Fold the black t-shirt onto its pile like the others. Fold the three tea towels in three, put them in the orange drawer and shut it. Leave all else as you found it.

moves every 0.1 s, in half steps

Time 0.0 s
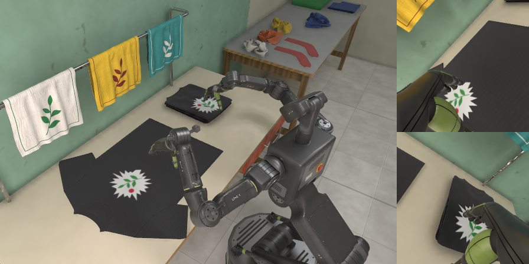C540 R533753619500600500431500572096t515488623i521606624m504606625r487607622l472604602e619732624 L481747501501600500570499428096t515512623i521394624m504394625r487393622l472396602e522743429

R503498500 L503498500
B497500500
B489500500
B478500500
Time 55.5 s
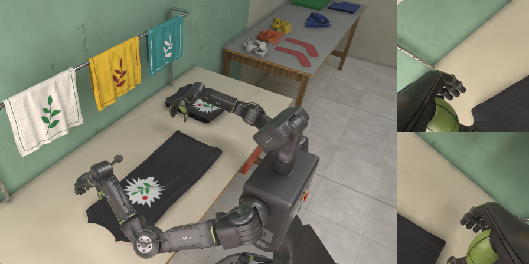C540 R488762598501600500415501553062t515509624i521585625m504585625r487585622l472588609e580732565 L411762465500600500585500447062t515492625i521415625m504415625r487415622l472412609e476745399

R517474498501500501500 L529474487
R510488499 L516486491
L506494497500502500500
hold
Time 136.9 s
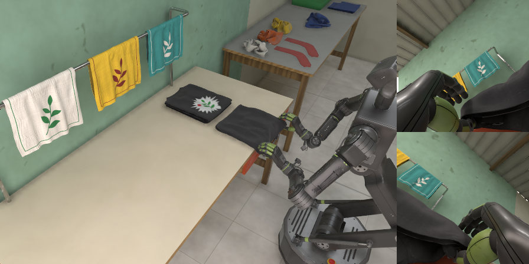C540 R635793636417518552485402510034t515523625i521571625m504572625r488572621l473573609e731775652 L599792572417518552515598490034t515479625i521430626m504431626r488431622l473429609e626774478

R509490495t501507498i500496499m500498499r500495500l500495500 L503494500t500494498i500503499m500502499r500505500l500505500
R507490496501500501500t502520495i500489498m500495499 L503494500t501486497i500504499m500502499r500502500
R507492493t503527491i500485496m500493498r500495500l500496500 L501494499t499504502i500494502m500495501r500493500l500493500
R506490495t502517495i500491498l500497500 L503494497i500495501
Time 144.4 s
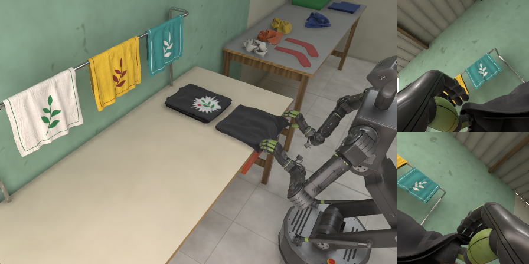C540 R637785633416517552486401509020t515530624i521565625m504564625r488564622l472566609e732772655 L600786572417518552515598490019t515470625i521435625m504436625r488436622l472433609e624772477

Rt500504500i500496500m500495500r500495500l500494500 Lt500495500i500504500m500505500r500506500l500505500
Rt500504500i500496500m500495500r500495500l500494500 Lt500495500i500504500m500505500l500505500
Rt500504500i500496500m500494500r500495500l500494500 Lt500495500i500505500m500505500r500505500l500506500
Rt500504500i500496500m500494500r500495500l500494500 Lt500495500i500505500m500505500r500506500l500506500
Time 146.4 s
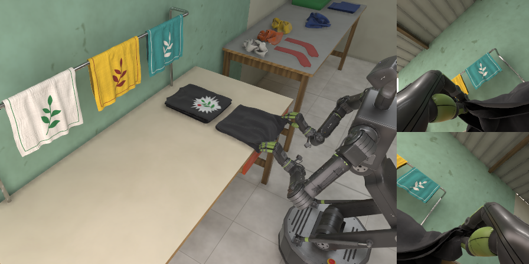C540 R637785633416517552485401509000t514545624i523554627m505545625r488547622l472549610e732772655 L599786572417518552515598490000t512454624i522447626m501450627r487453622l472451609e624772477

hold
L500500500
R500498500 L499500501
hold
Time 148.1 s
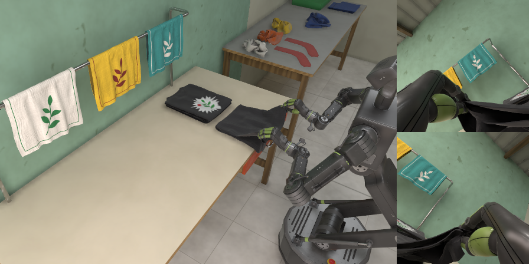C540 R633766637422539549467408521000t514546624i523554627m505545625r488547622l472549610e733762662 L595767575422540549533592479000t512454624i522447626m501450627r487453622l472451609e618762473

R484440512489500483500 L484440512489500483500
R481440515488500481500 L480440513488500481500
R478442517488500481500 L477442516488500481500
R477444519488500481500 L475444517488500481500
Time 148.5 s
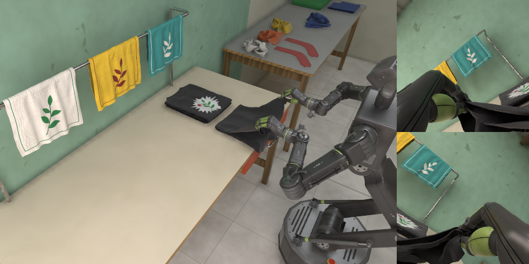C540 R629754640429554545454416529000t514546624i523555627m505545625r488547622l472549610e729755666 L590755578429554544546584471000t512453624i522447626m501450627r487453622l472451609e612755476

R475446520487500480500e468454518 L474446519488500481500e469456525
R472448520487500480500e468452518 L474448519487500480500t508462479
R469448523488500478500e465452513 L469448520487500480500
R468452524488500478500e466454510 L468450521488500478500
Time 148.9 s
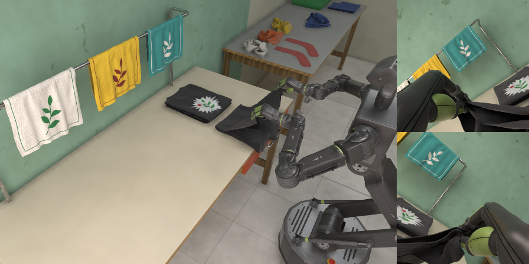C540 R623743645439569539442428537000t514546624i523555627m505545625r488547622l472549610e722745669 L583744583438569538558573463000t512453624i522447626m501450627r487453622l472451609e606745482

R468454524487500480500 L466452523487500477500
R465454524485500478500 L465454524485500478500
R462456527485500478500 L463456525487500480500
R462462527487498480500 L463462525488500478500
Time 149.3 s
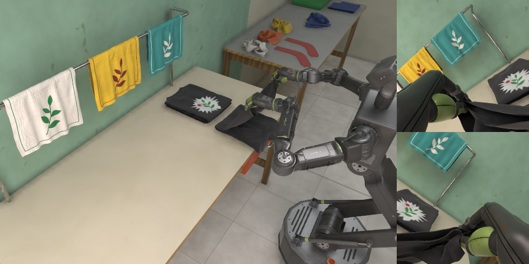C540 R615734651452582531431443544000t514546624i523555627m505546625r488547622l472549610e714736670 L575735588451582530569558457000t512453624i522446627m501450627r487453622l472451609e601736490

R468468521489498485500 L468468521489502483500
R478478515492500488500 L478476515492502488500
R491488505 L491488505497500494500
R500494500 L500494500
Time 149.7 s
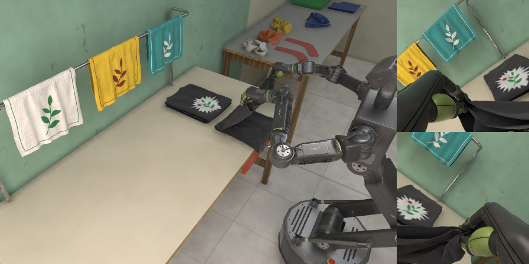C540 R611731653458587526426450546000t514546624i523555627m505546625r488547622l472549610e708731669 L571732591458587527573550453000t512452624i522446627m501450627r487453622l472451609e600731495

hold
hold
hold
hold
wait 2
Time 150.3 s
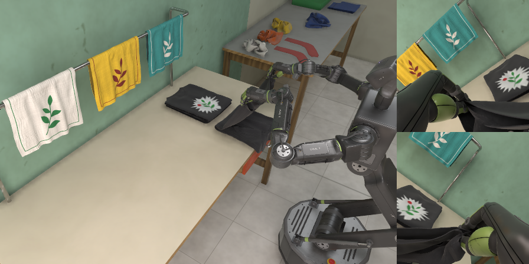C540 R611731653457586527427450546000t514546624i523555627m505546625r488547622l472549610e708731669 L571732591458587527573550454000t512452624i522446627m501450627r487453622l472451609e600731495

B504500500
B511500500
B520500499
B528499499
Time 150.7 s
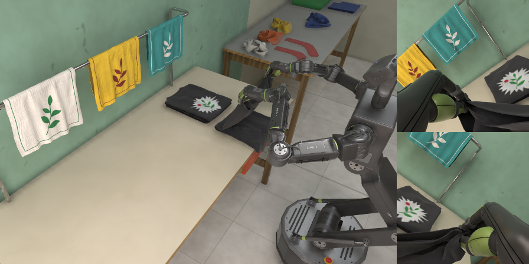C540 R606730656457586527427449546000t514546624i523555627m505546625r488547622l472549610e705731671 L567731594458586527573550454000t512452624i522446627m501450627r487453622l472451609e596731498

B536499499
B542499499
B547499499
B552498499
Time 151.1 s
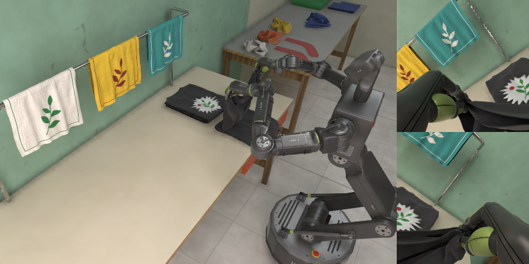C540 R590731667457586527427450546000t514546624i523555627m505546625r488547622l472549610e690731681 L550732605458587527573550453000t512452624i522446627m501450627r487453622l472451609e581731508

B555498499
R501498501 B557499498
B558499498
B557498499
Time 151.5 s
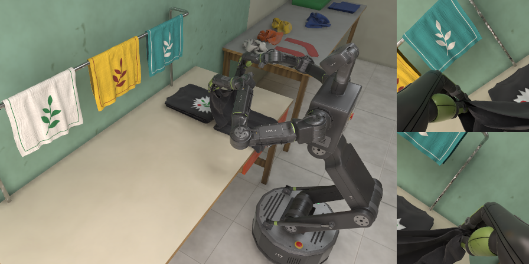C540 R569731682458587527427450547000t514546624i523555627m505546625r488547622l472549610e670731695 L529732620458587527573550453000t512452624i522446627m501450627r487453622l472451609e559731522

B554498499
B551499499
R506494497500500500500 B547499499
B542499499
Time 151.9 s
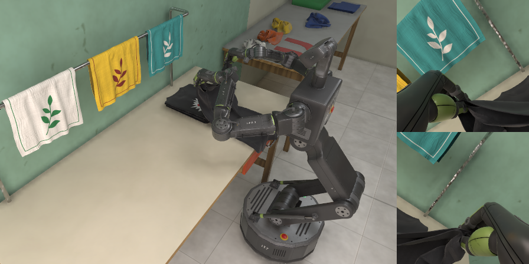C540 R551731694458587527427450547000t514546624i523555627m505546625r488547622l472549610e651731708 L511732633458587527573550453000t512452624i522446627m501450627r487453622l472451609e540731535

B535499499
R503498497 B529499499
B520499499
B512500499
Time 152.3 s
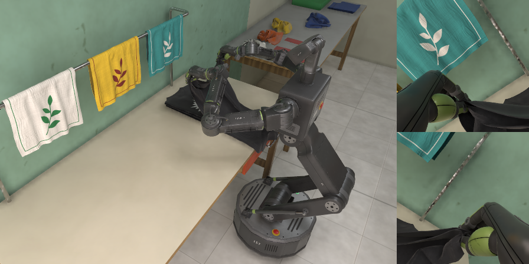C540 R542731701458587527427450547000t514546624i523555627m505546625r488547622l472549610e641731715 L502732640458587527573550453000t512452624i522446627m501450627r487453622l472451609e529731543

hold
hold
hold
hold
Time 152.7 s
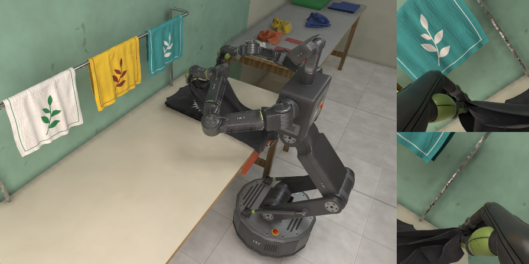C540 R542730701458586527427450547000t514546624i523555627m505546625r488547622l472549610e640731715 L502731639458586528572550453000t512452624i522446627m501450627r487453622l472451609e528731543

hold
hold
hold
hold
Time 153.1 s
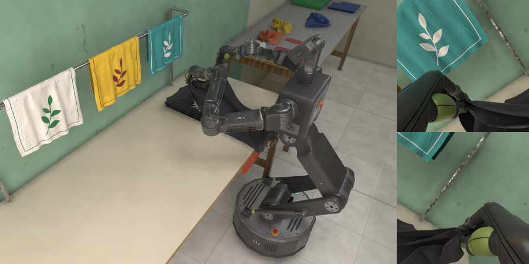C540 R542731701458587527427450547000t514546624i523555627m505546625r488547622l472549610e640731715 L502732640458587527572550453000t512452624i522446627m501450627r487453622l472451609e528731543

hold
L503496497
hold
hold
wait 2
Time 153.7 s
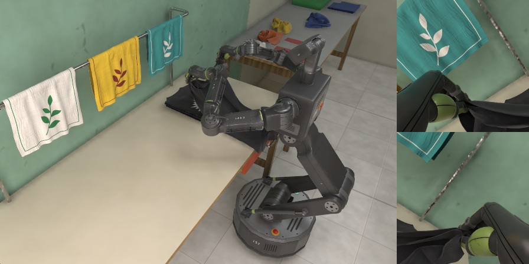C540 R542731701458587527427450547000t514546624i523555627m505546625r488547622l472549610e640731715 L502732639458587527572550453000t512452624i522446627m501450627r487453622l472451609e528731543

R494502503499500499500 L494504503499500499500
R485510508496500496500 L485510508496500496500
R477518513496498493500 L478518515496498493500
R471524518495498491500 L472524517495498491500
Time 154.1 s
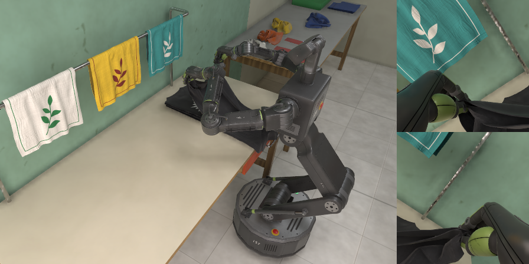C540 R538734703461589524425454548000t514546624i523555627m505546625r488547622l472549610e638732715 L498735642462589525575546452000t512452624i522446627m501450627r487453622l472451609e528731545

R469528520495500491500 L471528518495498491500
R469528520495500491500 L471528516495498491500
R469528520495498491500 L471528516495500491500
R470528517496498493500 L472528517496500493500
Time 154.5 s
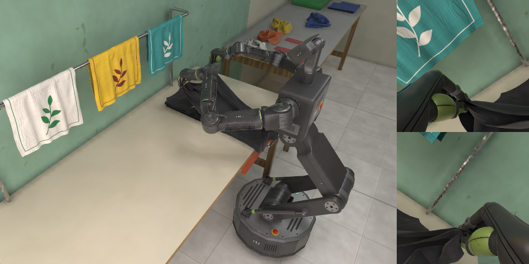C540 R530741708468593520421462549000t514546624i523555627m505546625r488547622l472549610e634733713 L491742645468592521578538451000t512452624i522446627m501449627r487453622l472451609e528733550

R472530517496500493500 L472530517496500493500
R472530517495500494500 L471530516495500494500
R472532517495500494500 L471532516495500494500
R472532514497500494500 L474534516496500493500
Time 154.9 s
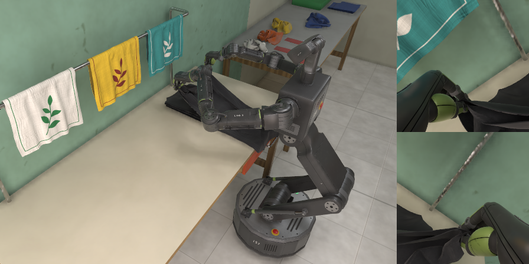C540 R524749712473595516420468550000t514546624i523555627m505546625r488547622l472549610e629734710 L485750649473595517580532449000t512452624i522446627m501449627r487453622l472451609e529734555

R474534516497500494500 L475532514497500494500
R474534516497500494500 L474532513497498497500e503504521
R475534514496500496500e478500488 L475534514496498496500e505500523
R475534514497500497500 L475534514497500494500
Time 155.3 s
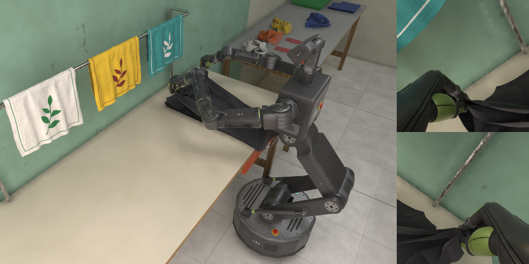C540 R518757715477596514418473551000t514546624i523555627m505546625r488547622l472549610e624735707 L479758653477596514582527449000t512452624i522446627m501449627r487453622l472451609e530735560

R478534515499500496500 L475534514499500496500
R478538515499500496500 L475538514497500497500
R477534513497500497500 L477536513497500497500
R477536513497502497500 L478536512497500497500
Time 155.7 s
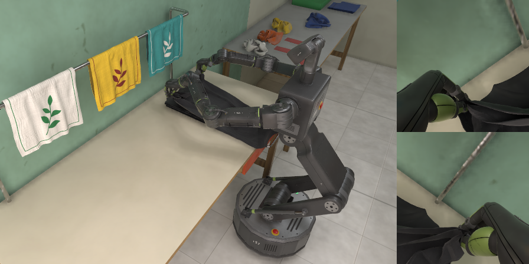C540 R513766719480597512417477552000t514546624i523555627m505546625r488547622l472549610e619737704 L473766656480597512583523448000t512452624i522446627m501449627r487453622l472451609e531736565

R478536512497502497500 L478536512
R480536510 L480536513500500497500
R485530508499500499500 L484530509
R491522505 L491520505499500499500
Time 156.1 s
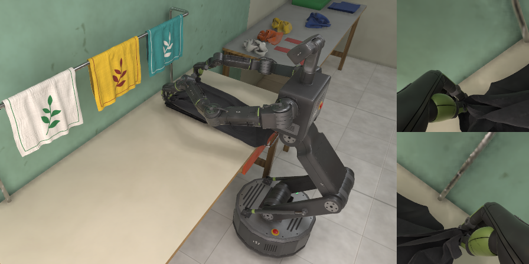C540 R508773721482598510417480552000t514546624i523555627m505546625r488547622l472549610e614738699 L469774658482598511583521448000t512452624i522446627m501449627r487453622l472451609e533738571

R497508503 L496508501
L500500500
R501496499
hold
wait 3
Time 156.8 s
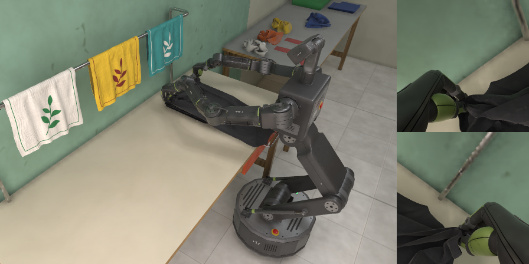C540 R508774721482598511417479552000t514546624i523555627m505546625r488547622l472549610e614739698 L468775659483598511583521448000t512452624i522446627m501449627r487453622l472451609e533738572

R503496497 L503496497
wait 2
R501498499
hold
R499498499t505529484i497479491m500494496r499502500l500502500 L500498500t507469483i497521490m504510494r500498500l500498500
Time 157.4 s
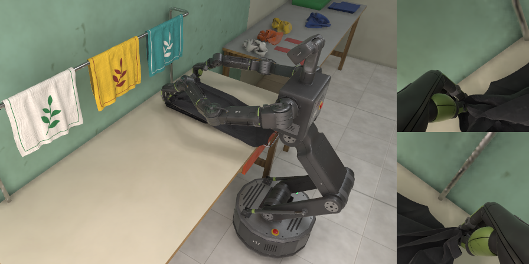C540 R508774721482598511417479552000t514546624i523555627m505546625r488547622l472549610e614739698 L469775659483598511583521448000t512452624i522446627m501449627r487453622l472451609e533738572

R496496501t502508495i498494496m499508501r499508500l498511501 L497498503t504491495i498503498m502498497r498486503l498489501
R494496503t501482500i499512499m499521501r499526502l499524501 L496496504t503518500i499486499m502484498r499479501l499477501
R494496505t502475502i500517500m499526501r499525500l500524500 L496496504t502529501i499481499m501481499r500478499l501476500
R494496505t501469502i500518498m500522501r501518500l502516499 L494496503t502533502i499481498m501484499l502484499
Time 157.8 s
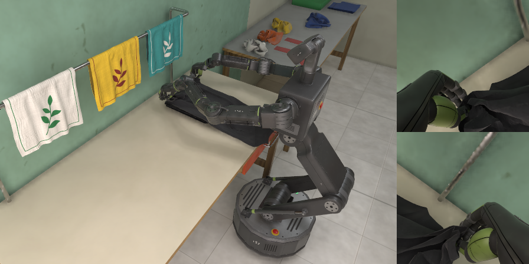C540 R506774722482598510417480552014t515535624i521565626m504563626r486568623l471569611e612738697 L467775660483598511583520448013t515463624i521435626m503436626r486434623l471431611e534738574

R494496503t500482501i500511499r501507498 L493496504i500489499m501489499r501491499l502493499
R494496503t500493500i500503499l501503499 L493496504t500507500i500497500m500495499l501497499
R494496503t499500500 L496496504
R496496504t500501500 L496496504t500499500
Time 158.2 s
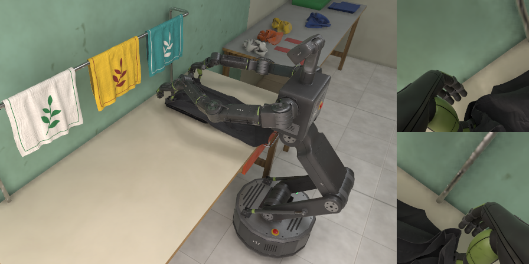C540 R504774723482598511417479552042t515518625i521575625m504574626r487575621l472576609e610737695 L465775661483598511583521448042t515482624i521425625m504425625r487425622l473423609e535736577

R494498503t500501500 L494496503
R494498503 L494496503
R494496503 L496496504
R496496504 L496496504
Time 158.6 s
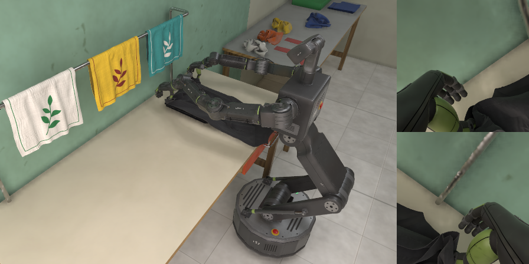C540 R503774724482598511417480552041t515519624i521575625m504574626r487575621l472577609e607736693 L463775662483598511583520448041t515481624i521425625m504425625r487425622l473423609e536735580

R496496504 L494496503
R497496503 L497498503
hold
L503498497
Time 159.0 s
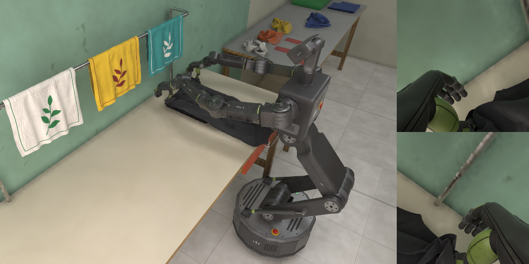C540 R501773725482598511417479552041t515519624i521575625m504574626r487575621l472577609e606734691 L462775663482598511583521448041t515481624i521425625m504425625r487425622l473423609e537734582

R503498497
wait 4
L504496496
hold
hold
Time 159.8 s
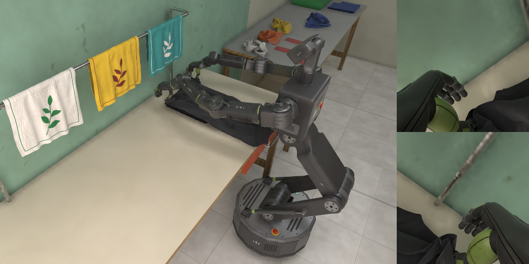C540 R501774725482598511417479552041t515519624i521575625m504574626r487575621l472577609e606734691 L462774663482598511583521448041t515481624i521425625m504425625r487425622l473423609e536734582

hold
R503486500503500503500 L500486497503500503500
R503472503505500506500 L497472497505500506500
R507456507505500509500 L495458491505500509500
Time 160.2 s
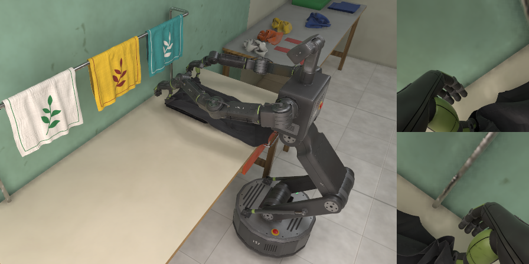C540 R501771726480597512418477552041t515519624i521575625m504574626r487575621l472577609e607734693 L462772662480597513583523449041t515481624i521425625m504425625r487425622l473423609e536734580

R514448512504498507500 L496448484504502507500
R524448511503496503500 L503448473503504503500
R534452504501492501500e531486534 L510452466501508501500e481488455
R544460501500488500500 L517460460500510500500e481492447
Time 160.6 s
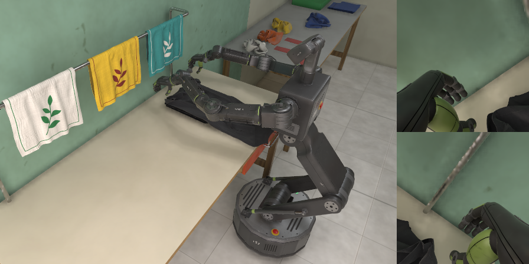C540 R505761728477596514417473549041t515519624i521575625m504574626r487575621l472577609e613732699 L461762658477596515580527446041t515481624i521425625m504425625r487425622l473423609e532732572

R551468499499486499500 L522468456499512499500e484496444
R554476497497486497500 L528476453497514497500
R553480495497486497500 L529480455497516497500
R544488495497488497500 L524486461497512497500
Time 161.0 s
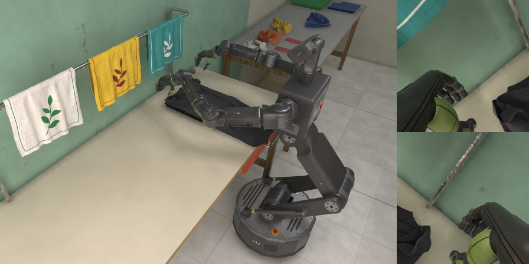C540 R516755728477597511412474540041t515519624i521575625m504574626r487575621l472577609e624733708 L467756648480597516574525438041t515481624i521425625m504425625r487425622l473423609e529732558

R533494494497492497500 L517492474500508497500
R519496497 L509498486500506497500
L503498494
hold
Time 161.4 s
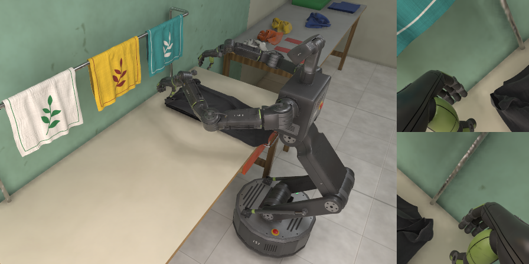C540 R521755727477597509410476537041t515519624i521575625m504574626r487575621l472577609e628733710 L469756644482597516572524435041t515481624i521425625m504425625r487425622l473423609e529733554

hold
hold
hold
R505500490503496503500t500512500i500488500m500487500r500489500l500488500 L510502499503502503500t500488500i500512500m500511500r500512500l500512500
R509506481505494509500 L520508498507504507500
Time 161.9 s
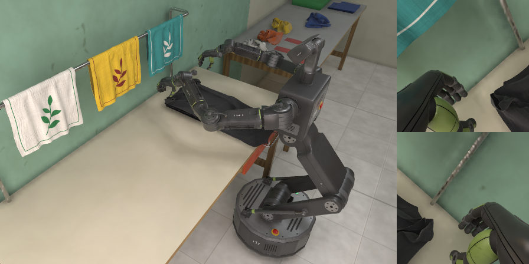C540 R521755726477597509410475536036t515521625i521572626m504572626r487573621l472575609e628733710 L470756645482597517571525434037t515479624i521428626m504427625r487427622l473425609e529733553

R513514472505492514500t500509500i500491500m500495499r500492500l500492500 L530514497511506512500t500489500i500511500m500511500r500511500l500511500
R513518464505490517500t501510497i500494498m500497498r500495500l500496500 L537518499512510513500t500492498i500505498m500502499l500504500
R513522461505490517500t500503500i500498500m500498500 L538522500512510513500t500498500i500502500m500503500
R513524461505492517500t501508498i500495499m500496500 L537522502512510510500t500493498i500506499m500502500
